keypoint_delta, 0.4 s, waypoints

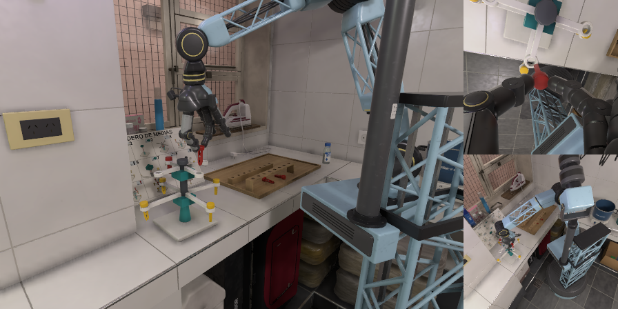R -95 187 792, 4 99 16, 54 -16 82, 17, tips 0 -21 175, 30 107 171, 0 20 178, -30 107 171. Base. Camera 503, 0 27 96, 100 -1 0

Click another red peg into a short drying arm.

R498511497506497510490502486t500516494i500500500m500471487r500501500 B500500501
